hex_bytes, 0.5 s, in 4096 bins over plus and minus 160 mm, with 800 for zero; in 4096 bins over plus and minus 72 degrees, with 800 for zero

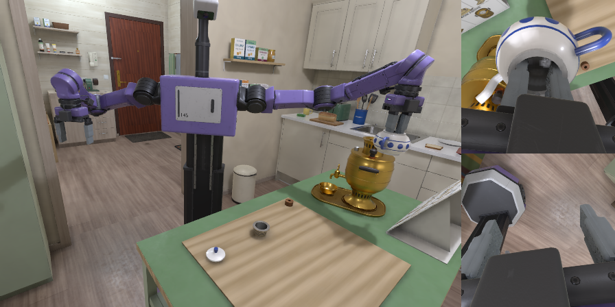R -568 294 880, 0 100 0, -100 0 5, 94. L 550 171 771, -1 100 0, -100 -1 -2, 24. Base. Camera 578, 2 34 94, 100 -6 0

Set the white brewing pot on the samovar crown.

8008008008008008000007D87B87D1800800800AFC800800800
